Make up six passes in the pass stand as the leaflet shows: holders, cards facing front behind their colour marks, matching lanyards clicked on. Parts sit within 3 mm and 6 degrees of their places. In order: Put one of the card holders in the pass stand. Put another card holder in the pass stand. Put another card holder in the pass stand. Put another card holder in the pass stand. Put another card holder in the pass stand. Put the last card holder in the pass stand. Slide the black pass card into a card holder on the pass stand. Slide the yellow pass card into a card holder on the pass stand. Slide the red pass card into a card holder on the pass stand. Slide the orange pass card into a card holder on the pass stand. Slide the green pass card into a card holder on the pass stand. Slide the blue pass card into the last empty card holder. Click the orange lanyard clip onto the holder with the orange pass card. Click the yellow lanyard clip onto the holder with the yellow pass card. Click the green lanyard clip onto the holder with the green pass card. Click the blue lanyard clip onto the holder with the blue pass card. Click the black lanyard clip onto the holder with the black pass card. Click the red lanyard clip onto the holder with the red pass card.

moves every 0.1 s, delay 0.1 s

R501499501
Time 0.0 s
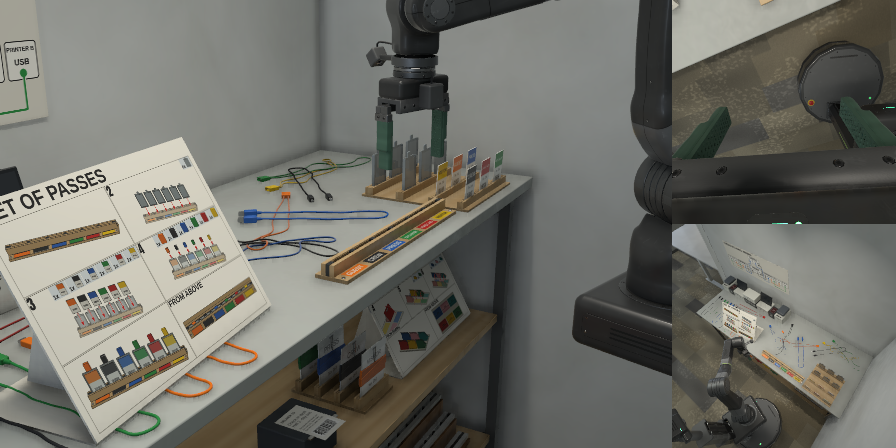C518 R531570553500600500572500569110e618479557

B502498500
B508493500
B517486500
R501500503 B525480500
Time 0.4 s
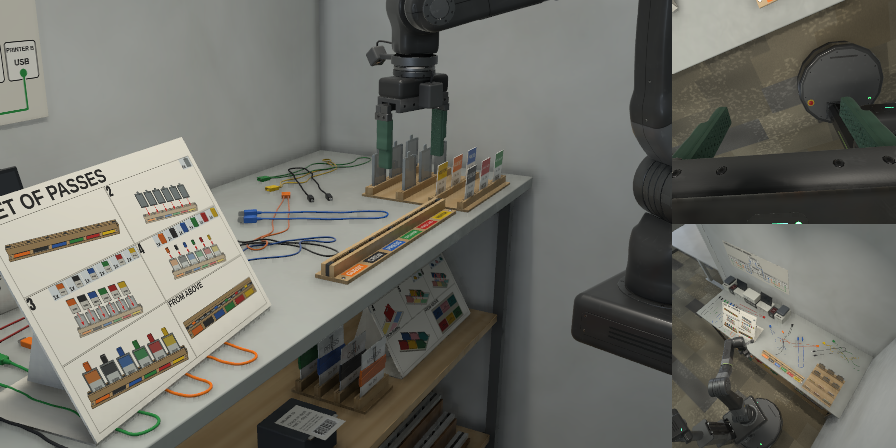C518 R531570555500600500572500569110e618479559

B532474500
B539469500
B544464500
B547461500
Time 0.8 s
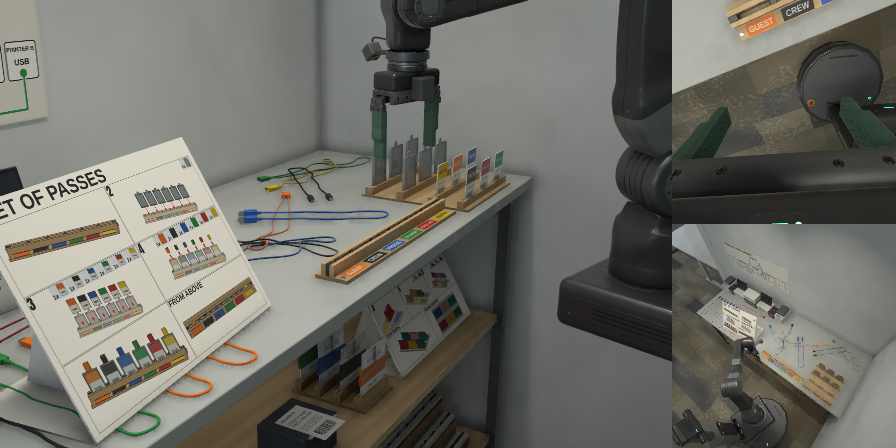C518 R530570575500600500572500569110e617479576

B550459500
B551458500
B551459500
B549460500
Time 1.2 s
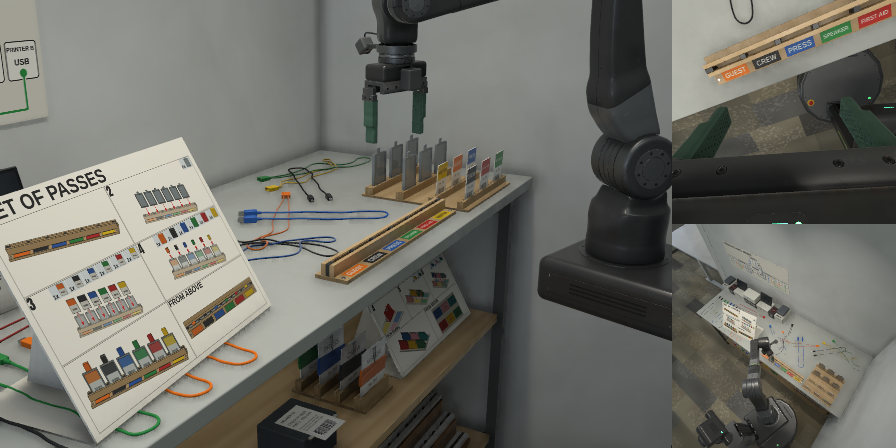C518 R527570607500600500572500569110e614479611

B546462500
B542466500
B537471500
B530476500
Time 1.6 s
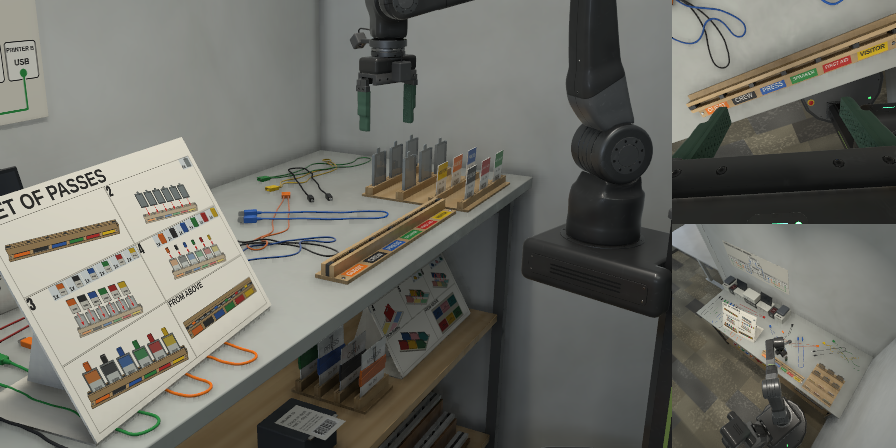C518 R525570632500600500572500569110e612479636

B522481500
B514488500
B506495500
hold
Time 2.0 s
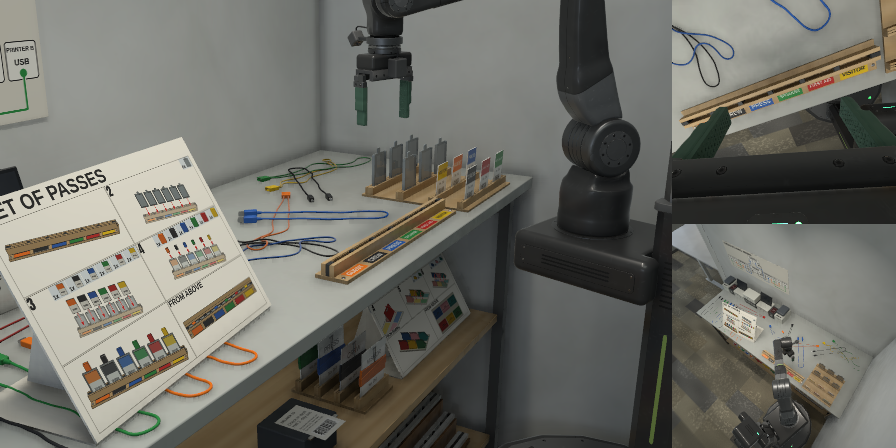C518 R525570641500600500572500569110e611479644

hold
hold
hold
R505501512500506501460
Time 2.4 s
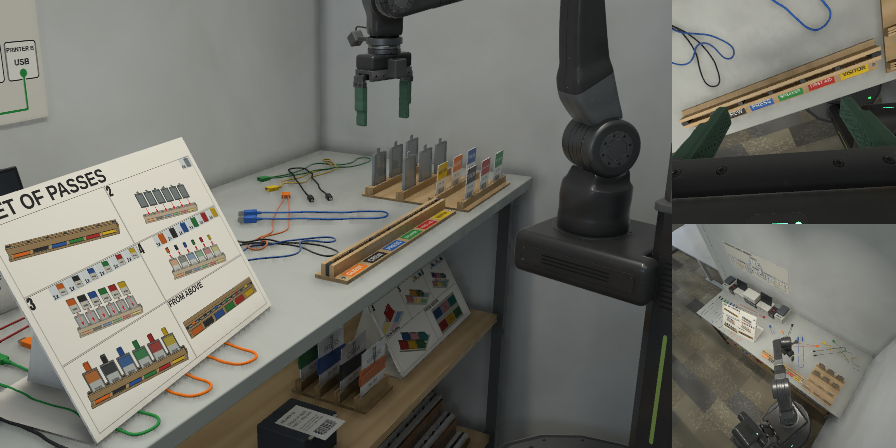C518 R525570640500600500572500569110e611479644

R508503524500512501460
R510506531499515501460
R511510533500517501500
R511512533500518500460
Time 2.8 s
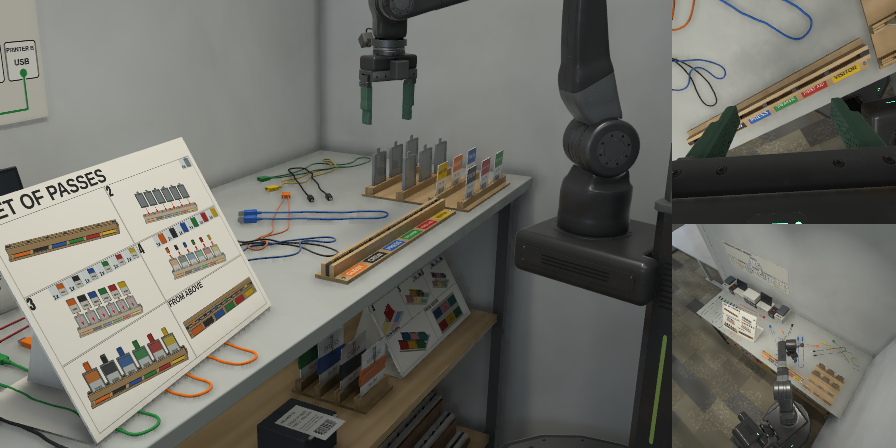C518 R528573650499600499584501555080e614478647

R511512533500518499460
R511513533500518500460
R511513532501518500460
R511512531501518500472
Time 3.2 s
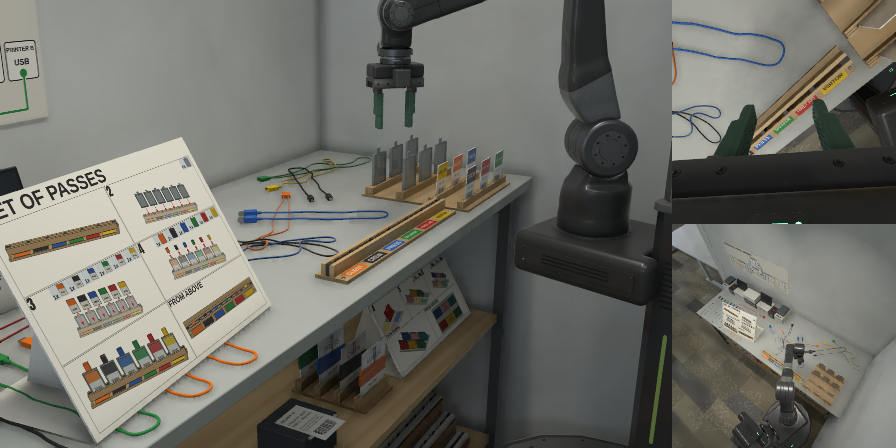C518 R533579666499600500597501526034e614478650

R511513531500518499500
R510514531500518499500
R510514531501517500500
R511513531501517500500
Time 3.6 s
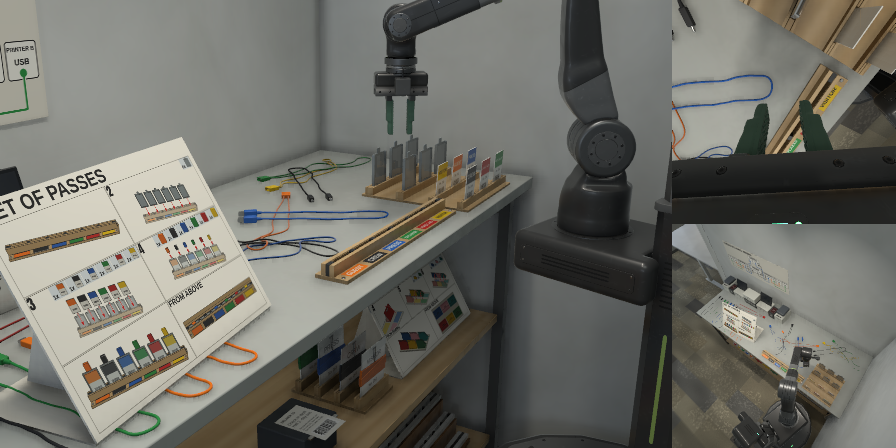C518 R537585680500600500600500499027e611479654

R511513531500518500500
R510514530500518500500
R510514530501518500500
R510514531501518500500
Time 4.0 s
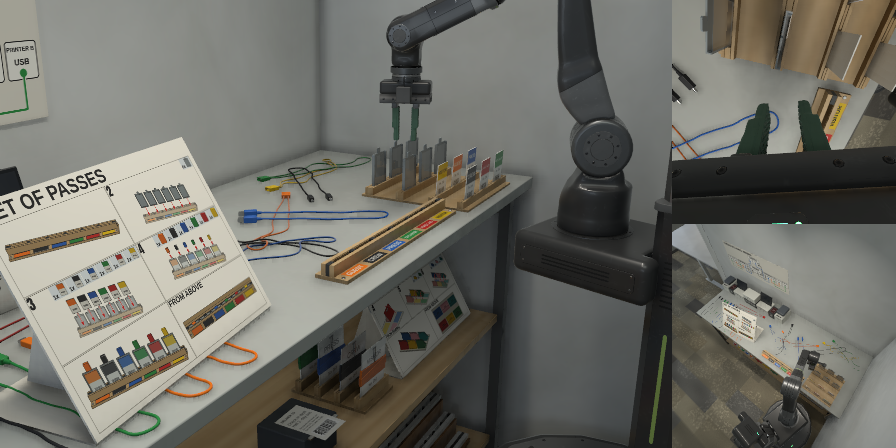C518 R540591692500600499597500475027e609479657

R510514530500517500500
R509512526500515500500
R508509520501512500500
R504504511501506500500
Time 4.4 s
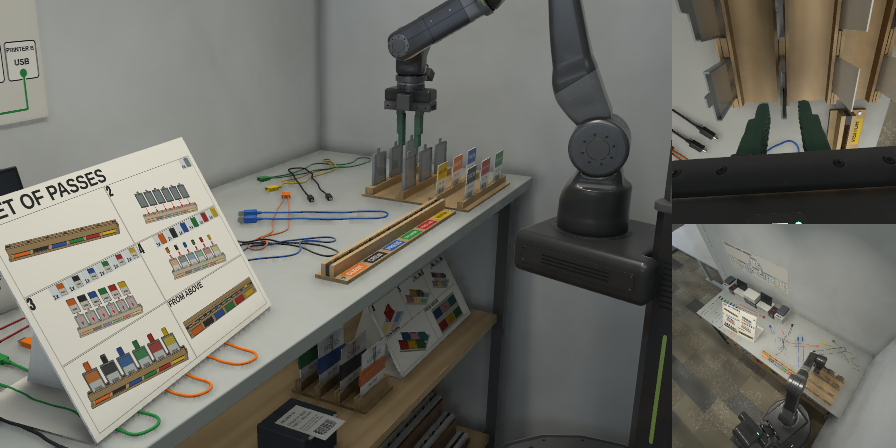C518 R544597705500600500587500450027e604481664

R502501503
hold
hold
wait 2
R501499499
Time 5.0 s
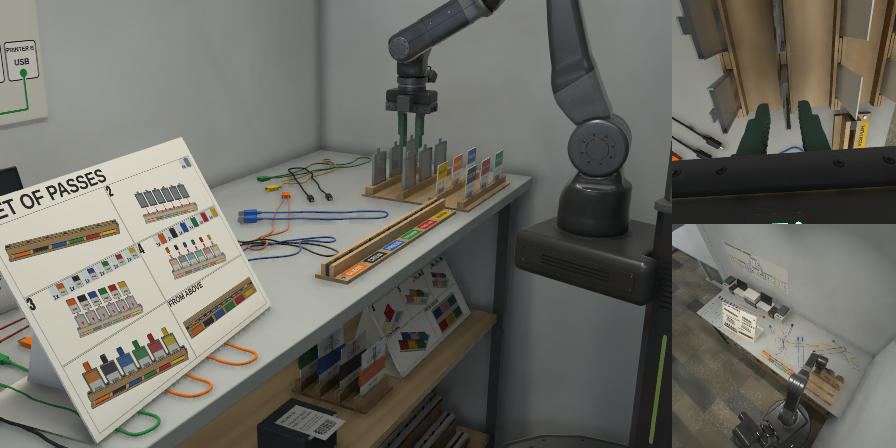C518 R545597706500600500586500449027e604482664

R502498499
hold
hold
hold
R500511498500501501500
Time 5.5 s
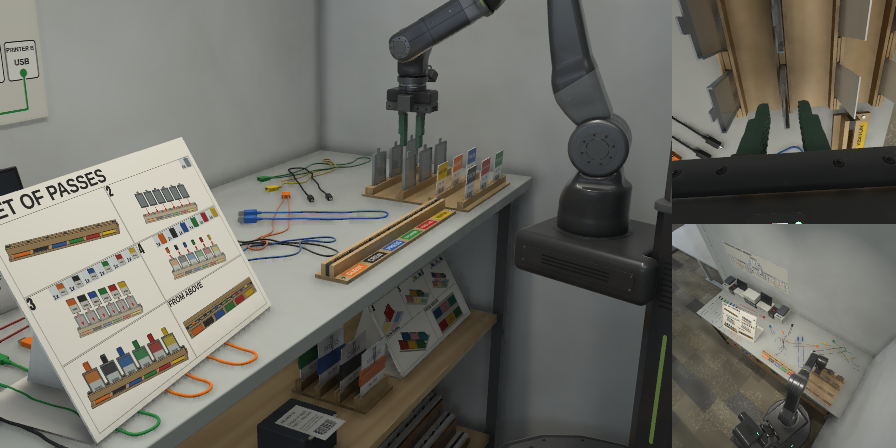C518 R545597706500600500586500449027e604481664

R500522497
R499526497
R499523497
R500514498
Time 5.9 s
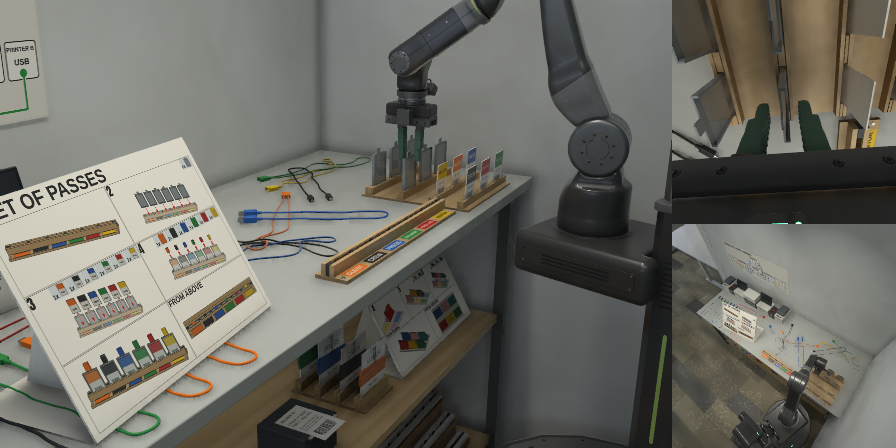C518 R544608705500600500586500449027e598484666

hold
hold
hold
R501499500500500500472
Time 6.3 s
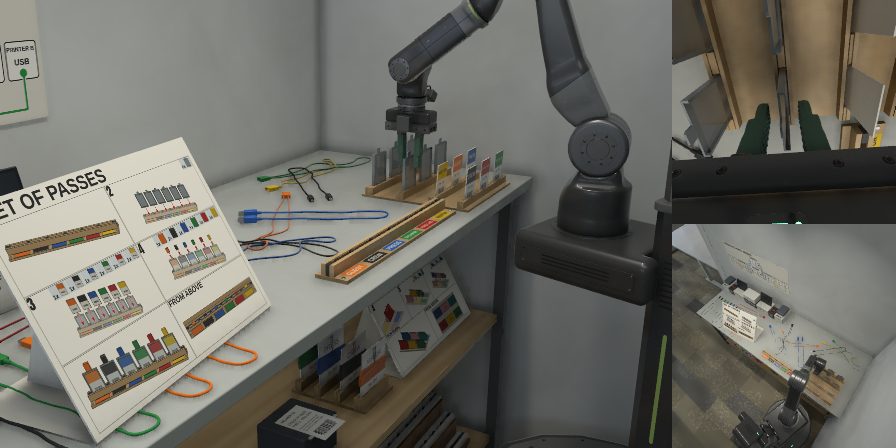C518 R544609705500600500586500449027e597484666

hold
hold
hold
hold
hold
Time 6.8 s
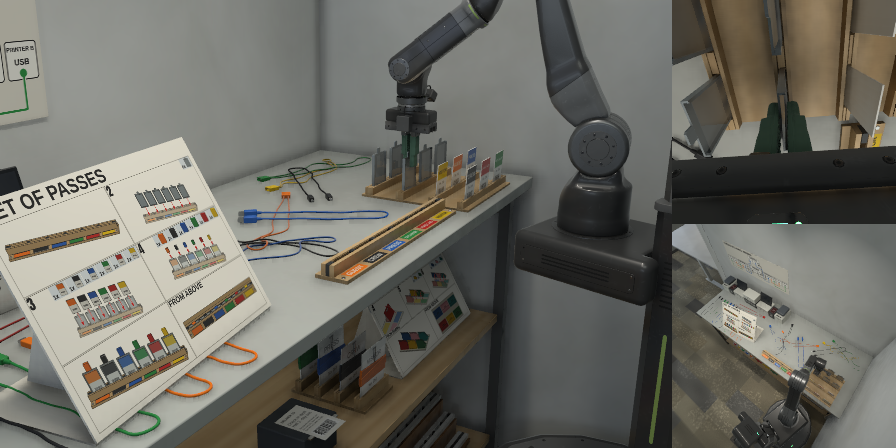C518 R544608705500600500586500449006e597484666

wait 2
R500486496
R497474489500499501500
R492476472500498501500
R486485457499498500500
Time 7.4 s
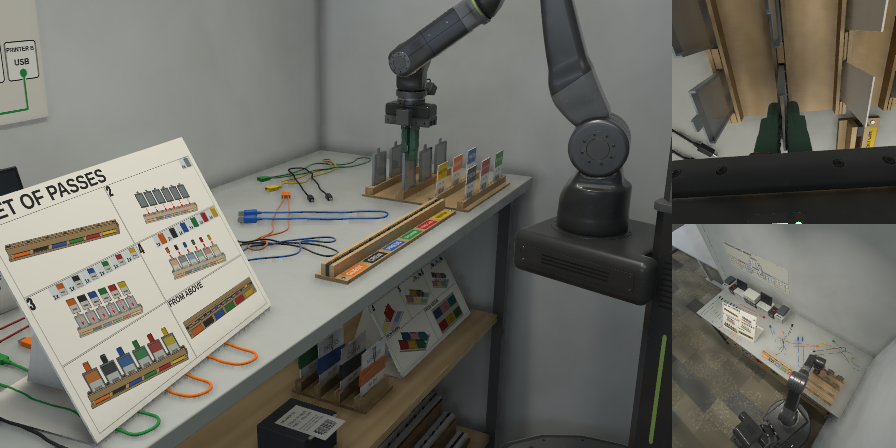C518 R543602701499600501586501450006e603482662

R484492450499497499500
R484494449499497499500
R484495449500497499500
R484497450500497499500
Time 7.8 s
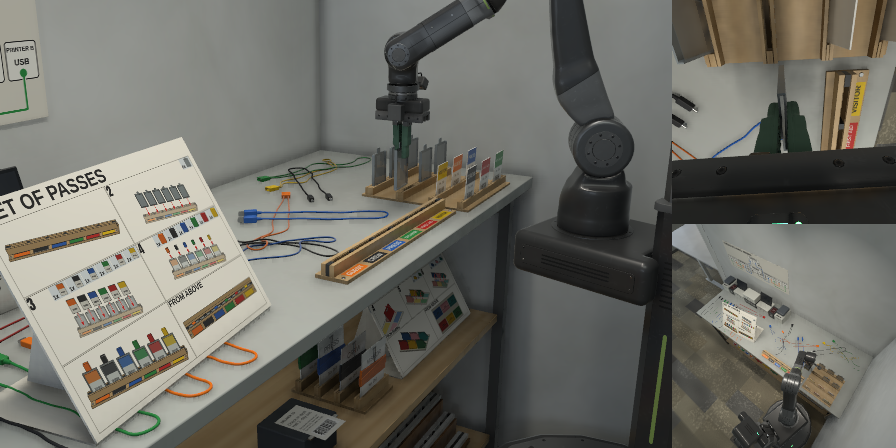C518 R537598682501600500588499453006e603481656

R484498450499497499500
R484498450499498499500
R484498449500499499500
R483499449500499499500
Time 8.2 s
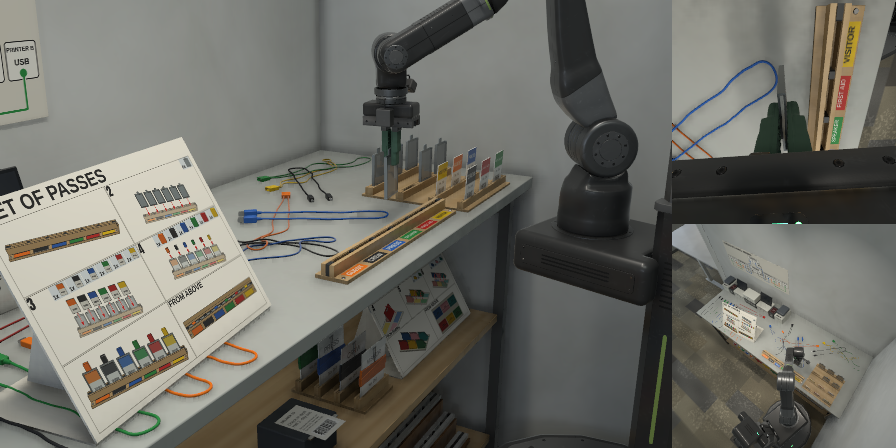C518 R529597657503600501590498456006e599482646

R483499450
R484499450
R484500450500500500500
R483500450500500501500
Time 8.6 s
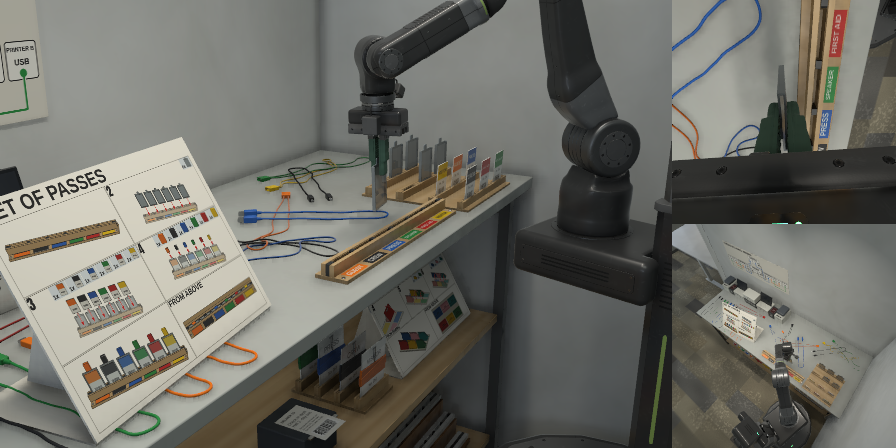C518 R522597635504600501590497457006e594485637

R483500450500501501500
R484500451500502501500
R483501451499503501500
R483501450499503502500
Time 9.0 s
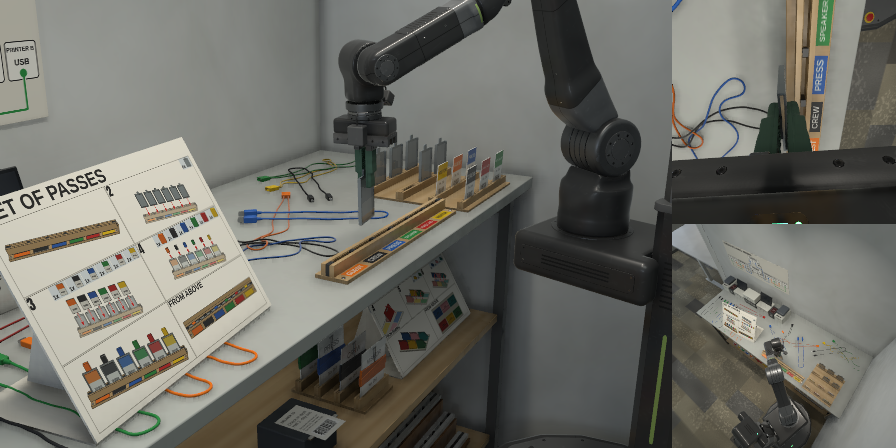C518 R514597612503600502589498455006e588490627

R483502450499503502500
R484502452499504502500
R487503459499504502500
R490503468499503502500
